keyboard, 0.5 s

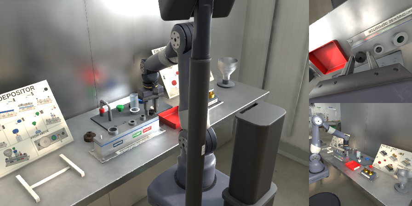R -29 643 1196, 0 100 1, -84 1 -54, 38. Base. Camera 1647, -1 45 89, 100 2 0

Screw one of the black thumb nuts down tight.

> q56
